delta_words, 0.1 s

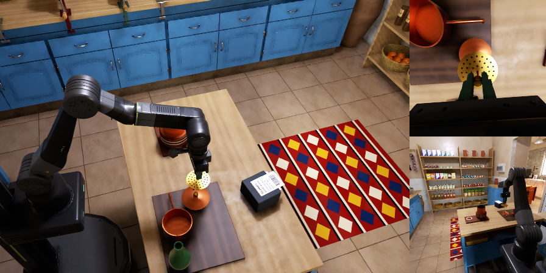R -6 1045 729, 0 100 -1, -28 1 96, 15. Base. Camera 1212, 1 75 66, 100 -2 0

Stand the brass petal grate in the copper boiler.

R left 17 up 20 away 48 tipaway 0 close 15 B500500500
